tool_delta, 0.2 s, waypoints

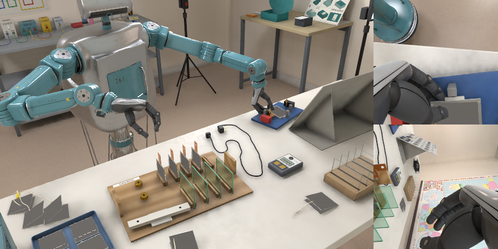R -143 523 882, 50 69 -52, 86 -32 40, 22, tips 15 28 125, 24 65 126, 6 65 125. L 354 745 1398, 72 68 -15, 67 -73 -12, 6, tips 15 -38 124, 24 -58 125, 6 -58 126. Base. Camera 785, -3 50 87, 100 6 0

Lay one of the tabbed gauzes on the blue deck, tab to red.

R500500500500500500501t500500500i500499500m500500500 L502496496502500500511t500507500i500497500m500495499 B500500500
